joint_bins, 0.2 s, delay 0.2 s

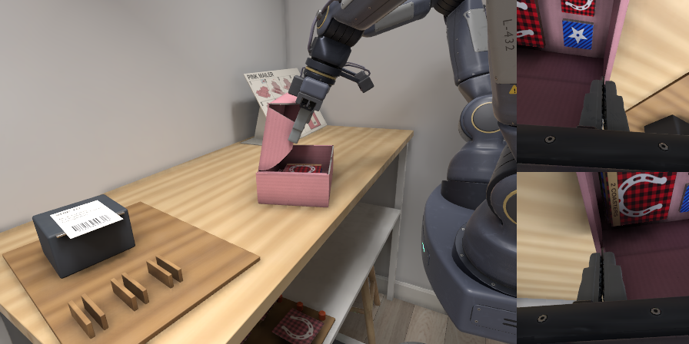R joints 5 15 33 104 -40 55 36, 474 -125 154, 39 6 -92, -12 99 1, 2. L joints -18 17 22 106 -45 63 70, 438 79 153, 39 8 -92, -22 97 -1, 2. Torso joints 436. Base. Camera 227 693 303, 42 -85 -33, -91 -42 -6

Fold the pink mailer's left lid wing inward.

123 121 117 155 71 96 180 1 116 129 124 152 85 123 173 0 128 128 128 128
